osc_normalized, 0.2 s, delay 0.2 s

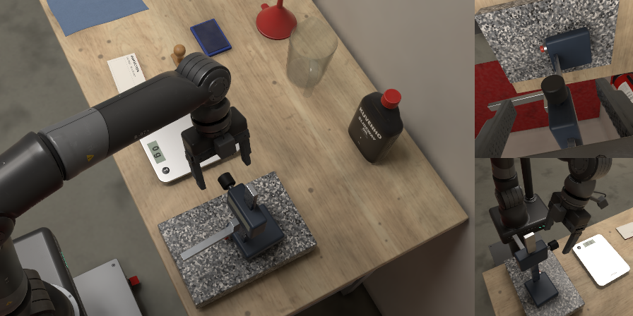R 508 15 1175, 3 -34 -94, 100 7 0, 89. Camera 280 -366 2144, 24 36 -90, 89 -46 5

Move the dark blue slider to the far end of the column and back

[-0.009, 0.118, 0.166, 0.000, 0.000, 0.000, -1.00]
